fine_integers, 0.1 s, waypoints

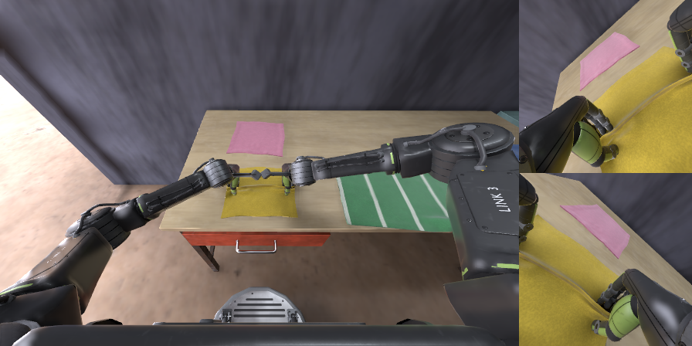R 516 -104 817, 1 0 -100, 100 1 1, 25, tips 15 11 124, 21 52 126, 4 52 125, -12 48 122, -28 51 110. L 512 94 817, 1 0 -100, -100 1 -1, 23, tips 15 -15 124, 21 -53 126, 4 -54 125, -12 -50 122, -28 -51 110. Base. Head 0 49. Camera 100 0 1363, 66 0 -75, 0 -100 0
51632,-10369,81680,22080,22255,90,2545,1463,1130,12421,2079,5168,12600,422,5183,12531,-1222,4846,12197,-2799,5061,10954,51223,9408,81659,-22054,22323,-105,2309,1486,-1539,12418,2073,-5255,12550,397,-5442,12510,-1223,-5048,12170,-2809,-5149,10963,0,0,0,-2,8497

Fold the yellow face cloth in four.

51458,-10484,81122,22098,22262,9,2137,1542,1083,12427,2078,4690,12478,422,4683,12531,-1216,4655,12185,-2766,5016,10941,51060,9450,81053,-22047,22441,44,1940,1555,-1496,12430,2072,-4841,12465,397,-4942,12510,-1221,-4703,12164,-2783,-4929,10951,-1,74,1,-2,8447
